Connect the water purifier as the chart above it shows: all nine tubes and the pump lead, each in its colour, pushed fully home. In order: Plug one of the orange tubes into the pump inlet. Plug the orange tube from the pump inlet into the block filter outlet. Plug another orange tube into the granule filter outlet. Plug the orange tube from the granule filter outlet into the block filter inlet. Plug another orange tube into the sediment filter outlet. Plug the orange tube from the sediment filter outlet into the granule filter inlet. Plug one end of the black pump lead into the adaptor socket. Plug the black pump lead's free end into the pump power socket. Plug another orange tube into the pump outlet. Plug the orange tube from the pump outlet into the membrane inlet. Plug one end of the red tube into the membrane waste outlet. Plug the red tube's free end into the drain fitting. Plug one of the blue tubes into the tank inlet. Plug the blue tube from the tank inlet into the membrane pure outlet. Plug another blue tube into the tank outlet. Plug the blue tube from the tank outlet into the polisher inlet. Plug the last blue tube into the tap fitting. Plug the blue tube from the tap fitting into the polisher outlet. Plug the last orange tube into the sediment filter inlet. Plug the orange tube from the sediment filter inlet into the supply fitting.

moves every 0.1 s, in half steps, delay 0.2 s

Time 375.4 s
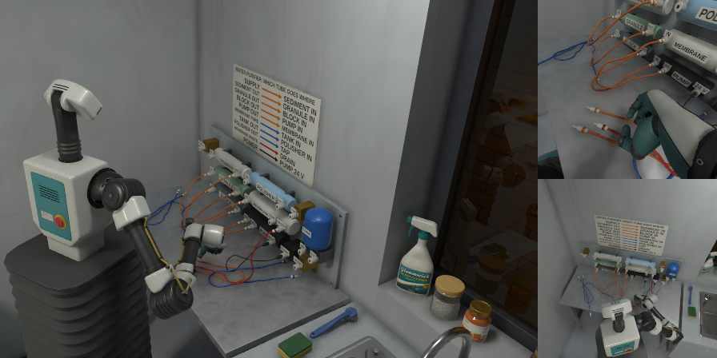C527 R452772629460591515535500594006t518532606i518562607m507543574r490541565l478539559e443735522

hold
hold
R498510502500498498500
R497520503501496496500
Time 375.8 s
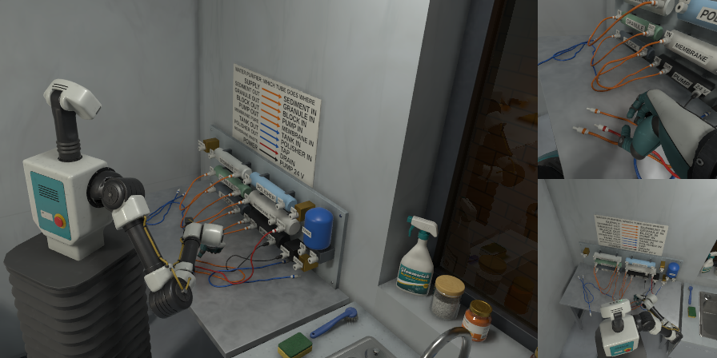C527 R452772629460591515535500594006t518532606i518562607m507543574r490541565l478539559e443735521

R497526503
R498526502498500500500
R498520502500502502500
R500512502500502502500
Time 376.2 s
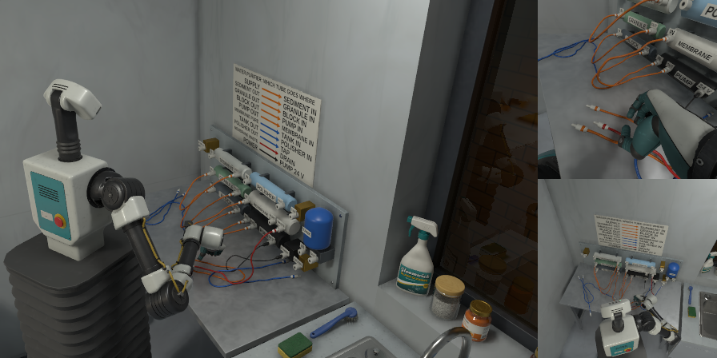C527 R452776629462591515534499594006t518532606i518562607m507543574r490541565l478539559e438739523

hold
hold
hold
R488508508500502500500
